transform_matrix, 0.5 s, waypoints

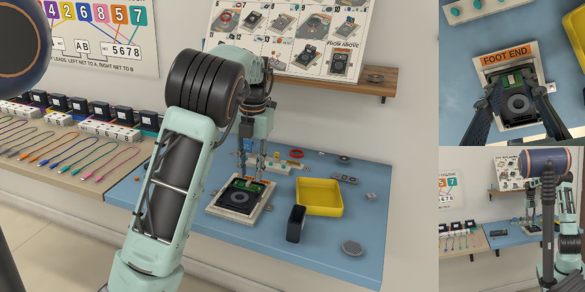R 526 133 63, 4 2 -100, 25 -97 -1, 34. Base. Camera -148 -317 578, 68 56 -48, 63 -77 -1
matrix: 0.969 0.245 0.035 0.526 0.245 -0.969 0.016 0.133 0.038 -0.007 -0.999 0.063; gripper: 0.034
base: 0.000 0.000 0.000

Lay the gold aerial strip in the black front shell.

matrix: 0.890 0.247 0.382 0.669 0.224 -0.969 0.105 0.107 0.396 -0.008 -0.918 0.070
